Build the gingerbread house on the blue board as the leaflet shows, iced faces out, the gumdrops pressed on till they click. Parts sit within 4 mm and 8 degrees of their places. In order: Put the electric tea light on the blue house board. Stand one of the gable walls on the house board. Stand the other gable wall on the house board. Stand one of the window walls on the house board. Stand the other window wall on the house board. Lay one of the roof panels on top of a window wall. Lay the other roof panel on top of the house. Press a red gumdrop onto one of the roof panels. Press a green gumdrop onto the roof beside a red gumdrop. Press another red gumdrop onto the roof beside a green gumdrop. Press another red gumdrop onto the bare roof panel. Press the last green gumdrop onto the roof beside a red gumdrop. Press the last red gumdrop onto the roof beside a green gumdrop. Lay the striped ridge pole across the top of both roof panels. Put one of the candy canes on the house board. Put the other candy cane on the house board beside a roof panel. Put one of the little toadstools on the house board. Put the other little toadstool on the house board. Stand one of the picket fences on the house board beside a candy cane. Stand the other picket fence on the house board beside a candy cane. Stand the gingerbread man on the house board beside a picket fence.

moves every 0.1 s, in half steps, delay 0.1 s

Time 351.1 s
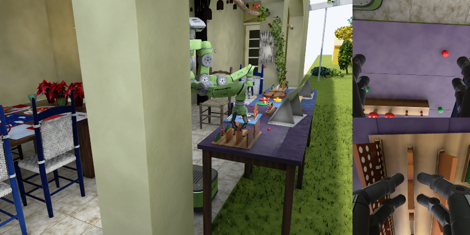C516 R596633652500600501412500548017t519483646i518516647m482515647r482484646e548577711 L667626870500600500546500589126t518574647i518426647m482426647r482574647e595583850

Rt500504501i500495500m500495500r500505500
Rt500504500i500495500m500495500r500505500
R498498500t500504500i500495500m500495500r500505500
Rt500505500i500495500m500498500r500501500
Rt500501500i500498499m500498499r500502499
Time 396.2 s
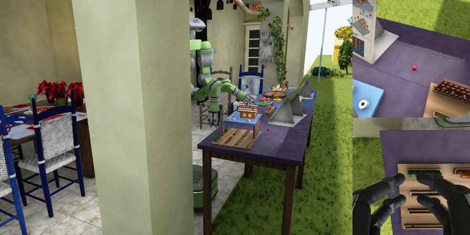C516 R558627660500600500546500589016t518484646i518516647m482516647r482484646e527590726 L639611721582556484482498402126t518599627i518399630m482399630r482601630e569592803

L454568421494526488500
L456568421492526486500
L460570423492526486500
Re498474506 L468568425492524486500e496512482
L493554440494516490500e503500458
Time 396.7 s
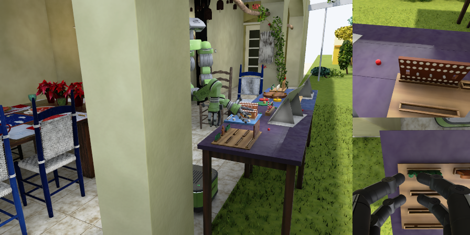C516 R558627660500600500546500589016t518484646i518516647m482516647r482484646e527590726 L627628698583544465461500408126t518599627i518399630m482399630r482601630e566597796

L517538458496508496500
L520520480498504500500
hold
hold
hold
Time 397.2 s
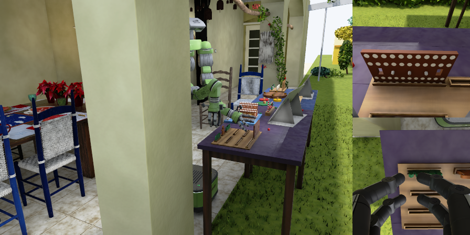C516 R558627660500600500546500589016t518484646i518516647m482516647r482484646e527587727 L626638685581537456452501412126t518599627i518399630m482399630r482601630e567596788

L502498504
hold
R500498504 L504498504
L504498504
hold
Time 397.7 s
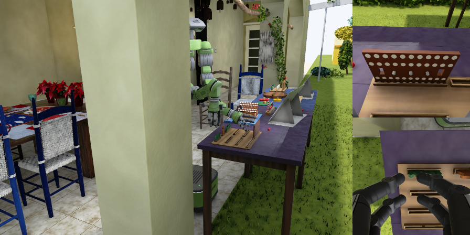C516 R558627660500600500546500589016t518484646i518516647m482516647r482484646e527587727 L627638686581538455452500412126t518599627i518399630m482399630r482601630e567596788

R500498504 L500498504
hold
hold
L510502496t500494506i500504502m500504502r500496502
L520508488i500505503m500505503r500495503
L526510485
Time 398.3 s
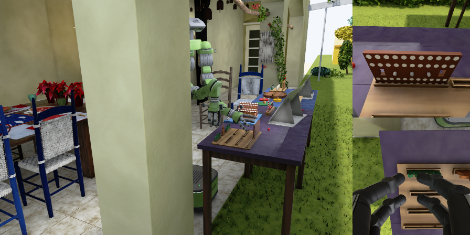C516 R558627660500600500546500589016t518484646i518516647m482516647r482484646e527587727 L627638686581538455452500412126t518599628i518399630m482399630r482601630e567596788

R500498502 L526510487t500495504i500505503m500505503r500495503
L524508489t500495504i500505503m500505503r500495503
L520508490498502500500t500495504i500505503m500505503r500495503
L512504496t500496504i500504503m500504503r500496503
Lt500496503i500504502m500504502r500496502
